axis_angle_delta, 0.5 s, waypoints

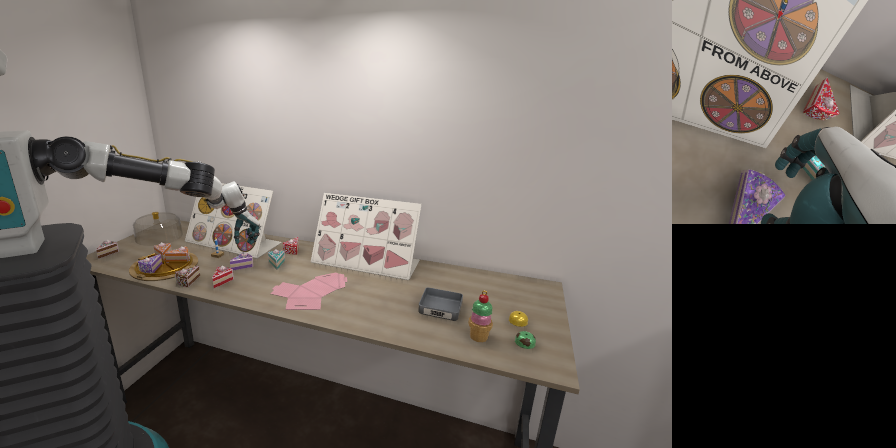R 283 -675 110, -11 27 -96, 37 -88 -29, 46, tips 15 16 124, 24 78 125, 7 77 125, -10 40 66, -22 39 60. Base. Camera -1313 -419 789, 86 -36 -36, -39 -92 -1

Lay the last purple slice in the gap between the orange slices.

position: -0.5 -0.3 -5.8; rotation: 0.34 0.27 -0.90 1.4; thumb: 0.0 -0.1 0.0; index: 0.0 0.0 0.0; middle: 0.0 0.1 0.0; ring: 0.0 0.1 -0.1; little: 0.0 0.0 0.0
base: 0.0 0.0 0.0
